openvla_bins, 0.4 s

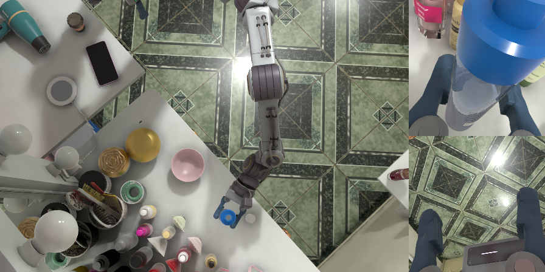R -184 -346 1123, 0 15 99, -64 -76 12, 72. L 62 239 1255, -48 85 21, -86 -50 8, 39. Base. Camera 1378, 0 -15 -99

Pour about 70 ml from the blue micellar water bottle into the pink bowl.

128 128 128 128 128 128 255 125 121 115 125 134 129 133 128 128 128
